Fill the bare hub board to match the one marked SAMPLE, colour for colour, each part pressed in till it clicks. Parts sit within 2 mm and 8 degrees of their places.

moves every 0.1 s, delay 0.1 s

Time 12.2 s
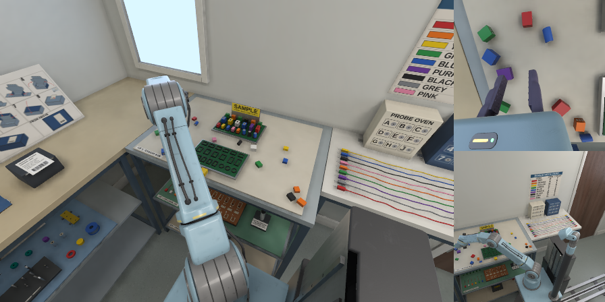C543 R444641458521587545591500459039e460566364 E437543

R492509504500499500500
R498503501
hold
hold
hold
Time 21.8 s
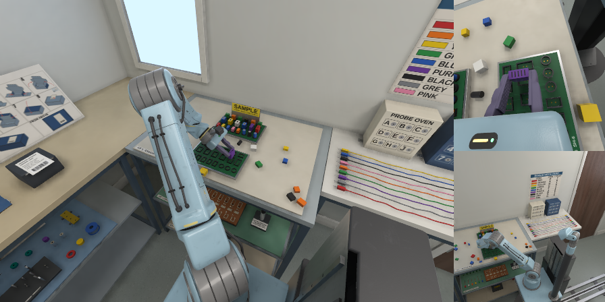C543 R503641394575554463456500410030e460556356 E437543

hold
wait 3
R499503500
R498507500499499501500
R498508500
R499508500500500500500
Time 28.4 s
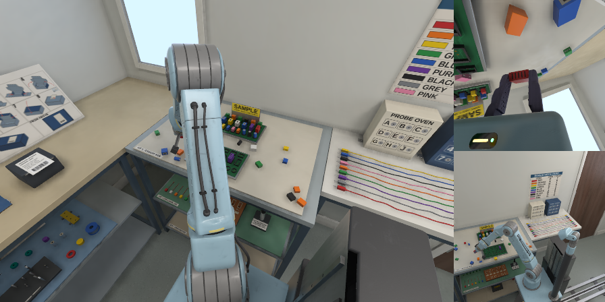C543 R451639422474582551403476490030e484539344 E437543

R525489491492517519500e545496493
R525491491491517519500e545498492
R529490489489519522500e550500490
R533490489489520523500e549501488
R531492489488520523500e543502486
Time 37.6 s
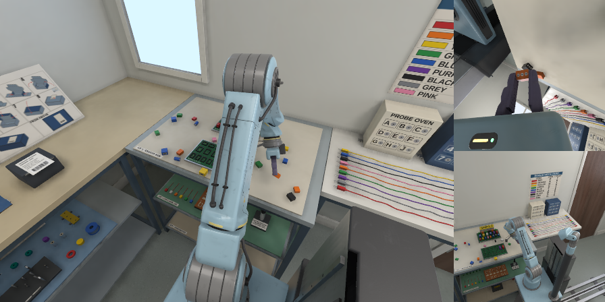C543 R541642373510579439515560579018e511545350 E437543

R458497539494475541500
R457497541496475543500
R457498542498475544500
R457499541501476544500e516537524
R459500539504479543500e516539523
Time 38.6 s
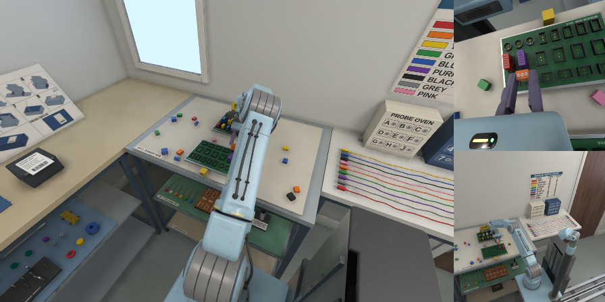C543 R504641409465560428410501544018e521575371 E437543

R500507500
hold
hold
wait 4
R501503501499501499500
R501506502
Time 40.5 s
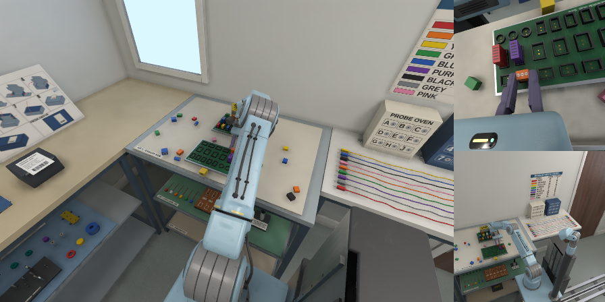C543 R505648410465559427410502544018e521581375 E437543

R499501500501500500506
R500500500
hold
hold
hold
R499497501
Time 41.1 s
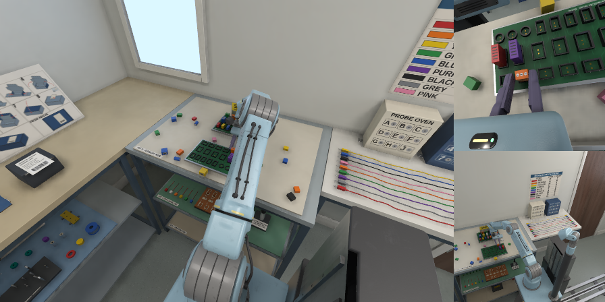C543 R504648409465560428410502544025e521580374 E437543

R498491501
R498479500
R498471501501500500500
R493476508506500498500
R485489517512499496500
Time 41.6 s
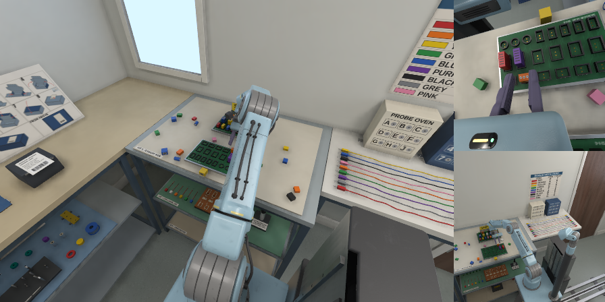C543 R504640410465561429410501545025e520576372 E437543

R476498528520499493500e483487498
R469502537527499491500
R464503541531499490500
R462505543532498489500
R462505545533498488500e471485494
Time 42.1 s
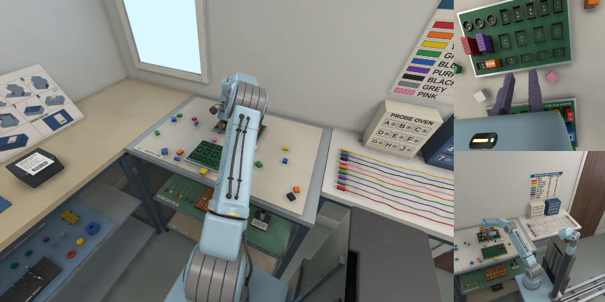C543 R490638425477588457409496542025e510568370 E437543

R462507546534499487500e472489495
R460508547535498486500e467492497
R457510550536498485500
R456512552538498483500
R462512544533498485500
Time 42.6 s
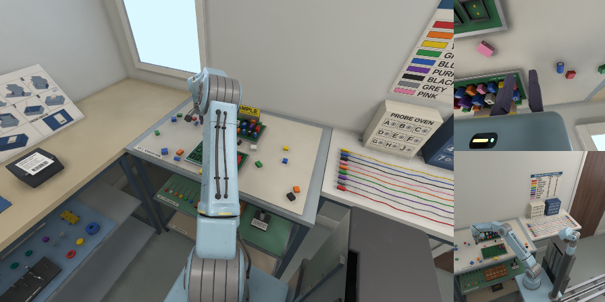C543 R469642451502598517406496534025e491564369 E437543

R470511532524498489500
R485508518514499494500
R494505508
hold
hold
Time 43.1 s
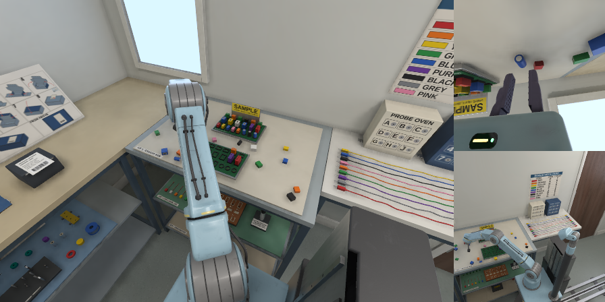C543 R457647465516584552405499530025e472568369 E437543

hold
hold
hold
R502504501500501499500
R503508502500502499500
R502511502
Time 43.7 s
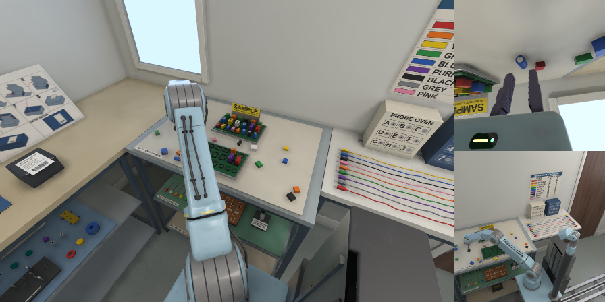C543 R457648466517584552405500531025e471569370 E437543

R501512501
R500512500
R500511499500500500475
R501506499
hold
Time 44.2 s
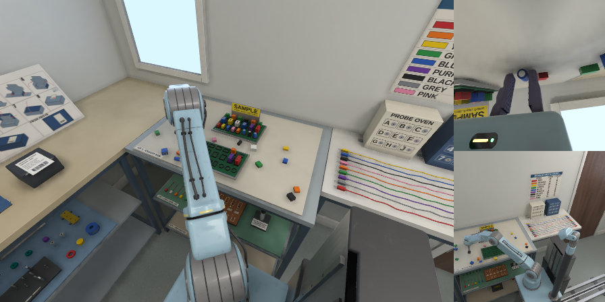C543 R458654466518584552405500532022e470572371 E437543

hold
R501499500
hold
hold
hold
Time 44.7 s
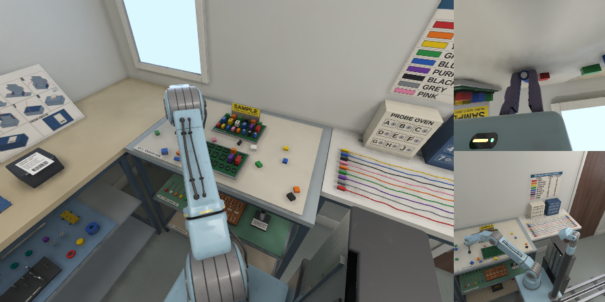C543 R458654466518584552405500532014e470572371 E437543

hold
R500488500
R501477499
R505474491497497496500
R510481481493494490500
R519484466486489482500e506477486
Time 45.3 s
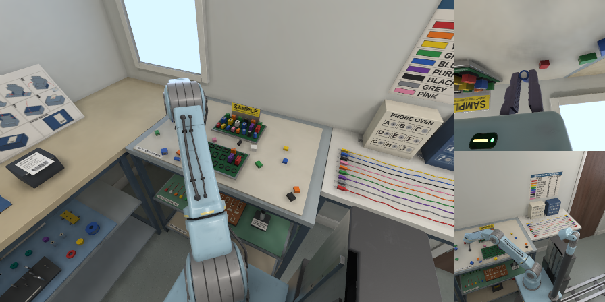C543 R460645463520585550404505529014e471567369 E437543

R527486452480484476500
R533488445475482475500
R534489440471481474500
R535492439468480476500
R535493438466480479500
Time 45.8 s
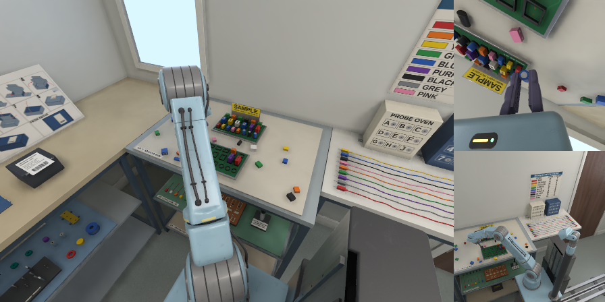C543 R475638436545586523414549488014e474554359 E437543

R536496439464481481500
R535498440463482484500
R535500439461483487500e506493493
R535501439460485489500e507495496
R535504441460487492500
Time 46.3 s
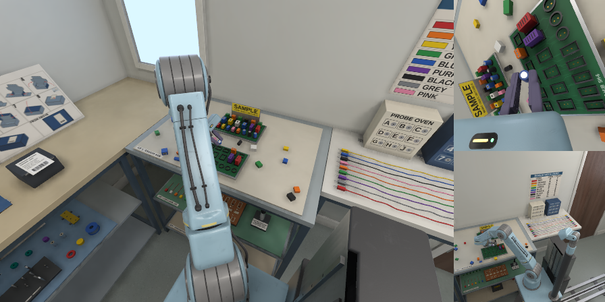C543 R494636404567573488442541429014e476546352 E437543

R532507446462489494500
R524510459470492496500
R515513473480495498500
R508515487490498500500
R503513496
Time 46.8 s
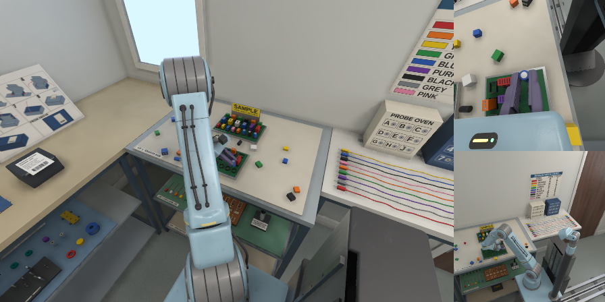C543 R506641382576555464457501410014e478547353 E437543

R500509499
hold
hold
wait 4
R500501500499500499500
R500502500
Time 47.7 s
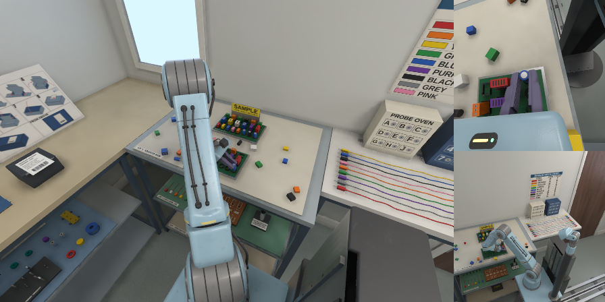C543 R507644381575555463456500410014e478549355 E437543

R500504500499500499500
R501504500
R501503500
hold
hold
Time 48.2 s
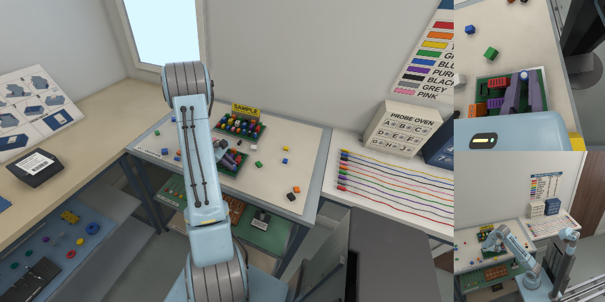C543 R507646381576553463456499410014e477551357 E437543

hold
R499501500
hold
R499503500
R500505500
R500508500
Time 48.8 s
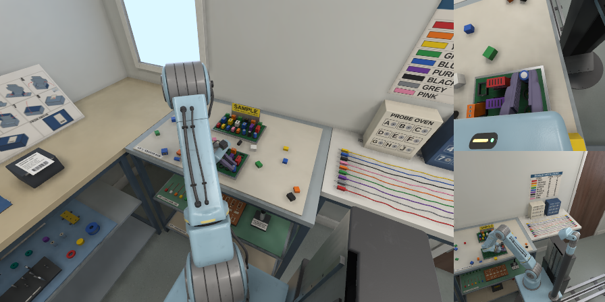C543 R507647381576553463456499410014e477551357 E437543

R500508500
R500509500
hold
hold
hold
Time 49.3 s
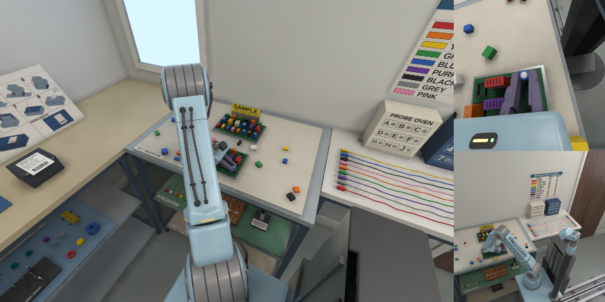C543 R507648382577552463456500410014e476552359 E437543

R500504500
R500501500499499502510
R500501500500500502507
hold
hold
hold
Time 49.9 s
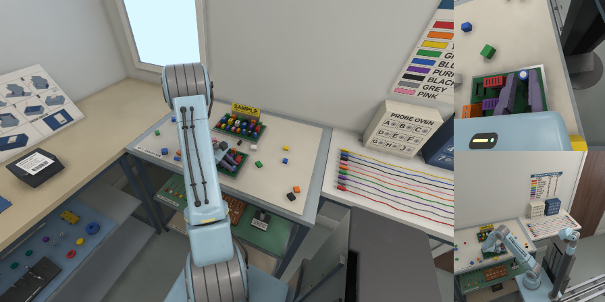C543 R507648381576553462456499410021e476552358 E437543

hold
R499496499
R499491498
R499479498e504487488
R498471500501500500500e505483482
R491476503506501502500
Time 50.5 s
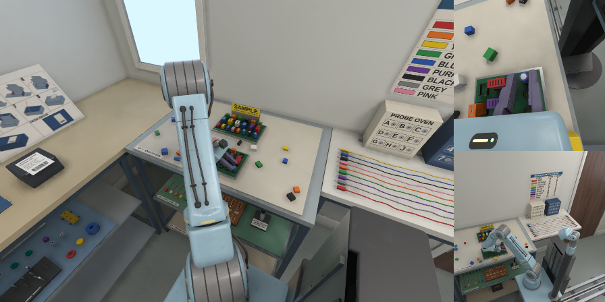C543 R506643381576553463456499410021e477549355 E437543

R479489507512501505512
R462497514522503509500
R446501520532506514500
R437503522536509518500
R434504524536510522500
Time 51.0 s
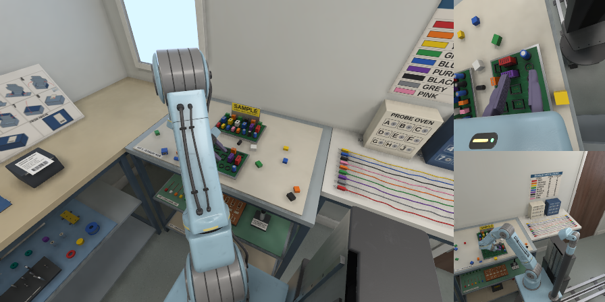C543 R491637386566572480451521416033e477540345 E437543

R435505524534512524500e499490486
R436506524532513526500
R440507523528513528500
R441507521525512528500
R448507518521511526500
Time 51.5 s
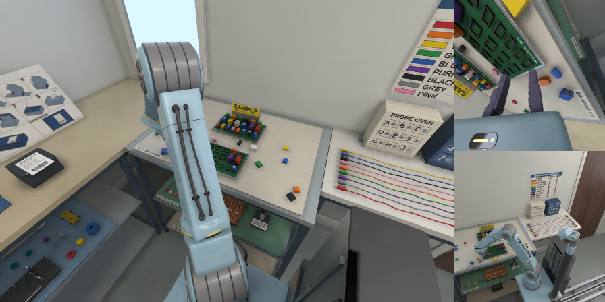C543 R457640399528593522421536449033e474536338 E437543

R453508517517510525500e477503495
R458508516514508524500
R464508514512507521500
R472510510509506517500
R482508506506503511500
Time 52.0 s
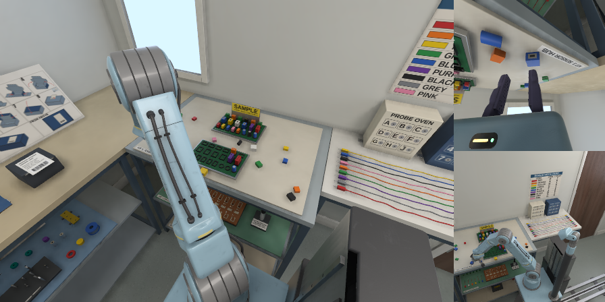C543 R432644408494587548404508473033e461539336 E437543

R492504503
hold
hold
R500501500500500500500
hold
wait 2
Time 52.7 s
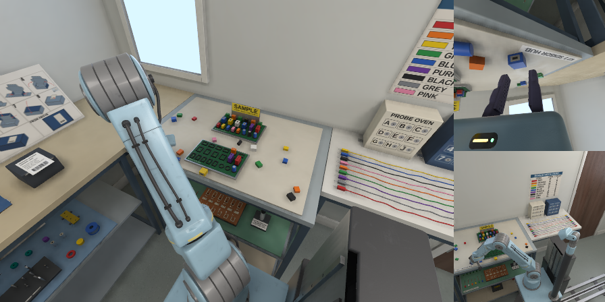C543 R428646410487584553403500476033e452541334 E437543

R502505501
R503511503
R502514503
R500512501
R500512499
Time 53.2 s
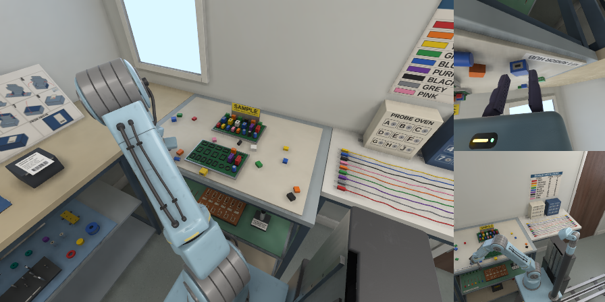C543 R428650411487584553403500476033e449544335 E437543

R500510500500500500467
R501506501
R502502501
hold
hold
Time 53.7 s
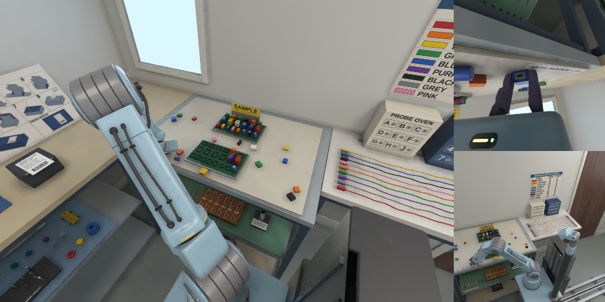C543 R429654411487584553403500475025e445547335 E437543

hold
hold
hold
R500488500
R501477500499500499500
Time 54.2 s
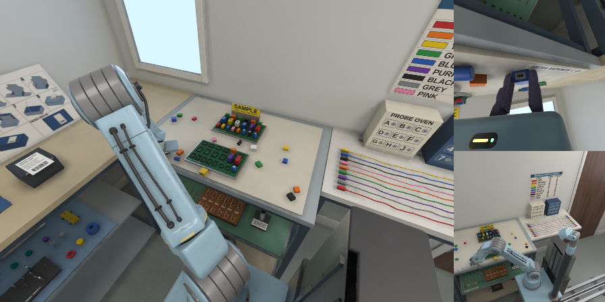C543 R429654411487584553403500475024e445547335 E437543

R509478499497498494500
R517487498495496489500
R525491497492495484500
R530492494488493481500
R533494493486492479500
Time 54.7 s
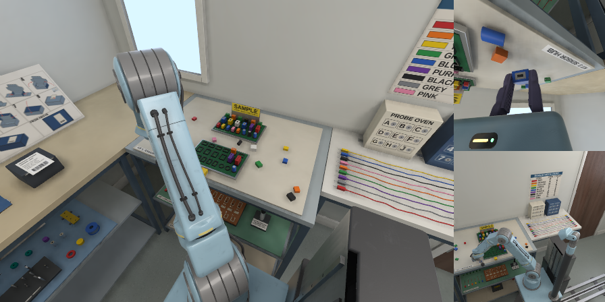C543 R437645410501590544406516469024e464540339 E437543

R535495493485491478500
R537495493482490477500
R542496493479490476500
R544496492477489476500
R548496491473488476500
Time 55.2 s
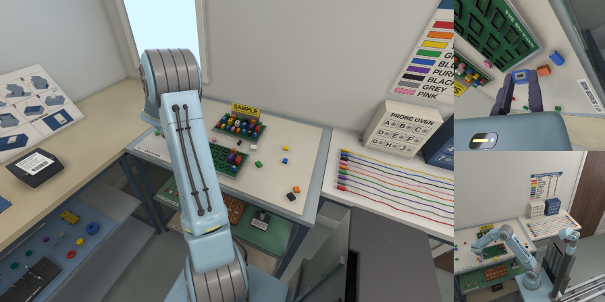C543 R458641406534593517426537444024e472541344 E437543

R551497491469489477500
R554498491466490477500
R556499490463490479500
R553500491463492481500
R540502493471495486500
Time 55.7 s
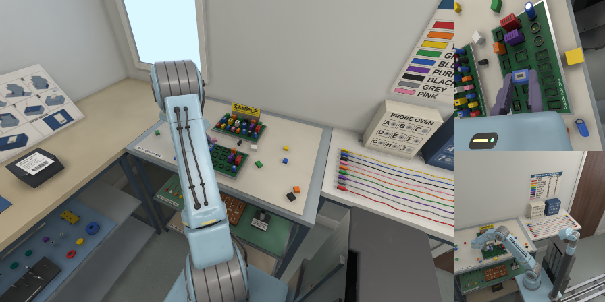C543 R486639401568570475452516414024e472549354 E437543

R525506495481497492500
R512510498491498496500
R504512500
hold
R500502500
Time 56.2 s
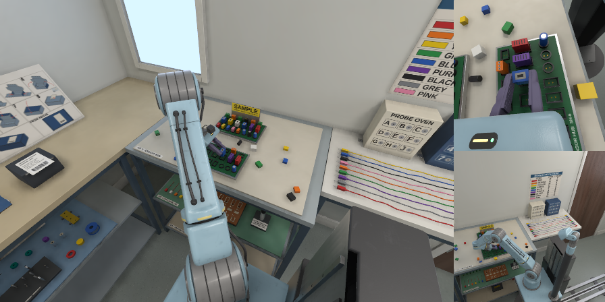C543 R495643399576554463456500410024e470558362 E437543

hold
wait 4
R501503500
R501506500500501499500
R501507501
R500507501
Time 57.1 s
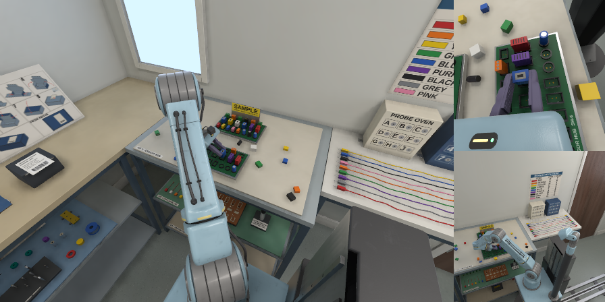C543 R495645399576554463456500410024e470559363 E437543

R500507500
R500507500
R500510500
R501510500
R501511500
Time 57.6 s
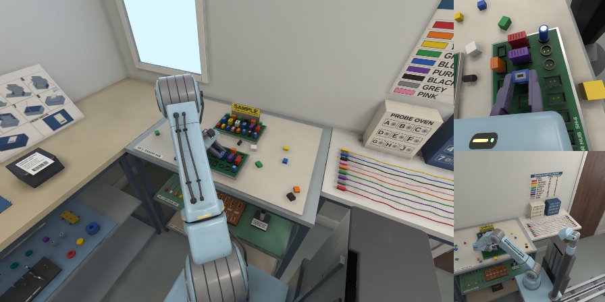C543 R495647399576553463455501411024e469561364 E437543

hold
hold
R501505500
R501501499499499502510e506498500
R500501499499499501506
R500500499
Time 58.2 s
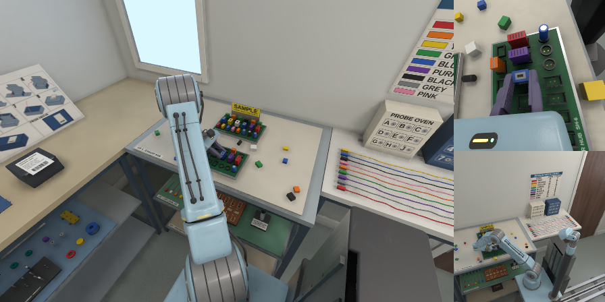C543 R495647399576553463455501410025e470561364 E437543

R500499500
hold
hold
hold
R499497499
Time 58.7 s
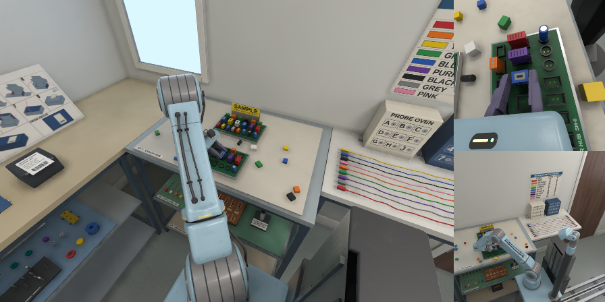C543 R495647399576553463456500410031e470561364 E437543

R499492498
R499479498
R501470499500500501500
R505476502501500507500
R511488506502500514503
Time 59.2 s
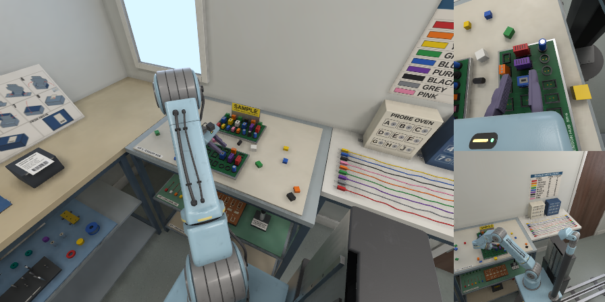C543 R495638398575555463456500410031e471556360 E437543

R521498510504499525500
R528501513506498534500
R530502513508497537500
R528504513509496536500
R527504513509496534500
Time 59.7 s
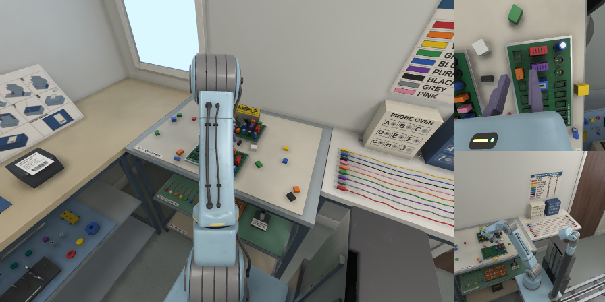C543 R507638404537589472463486408034e493546353 E437543

R527505513510496533500
R526506513512496532500e551503489
R527507512512496531500e545507492
R527508513513496532500e544513496
R528510513515496533500e553521496
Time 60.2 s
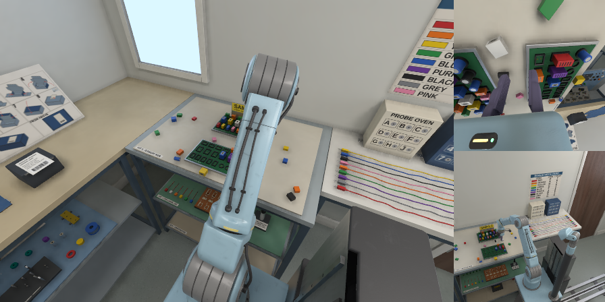C543 R521641410482598491480487403034e520545348 E437543

R525510511514497528500
R519510508511498520500
R511508505507499513500
hold
hold
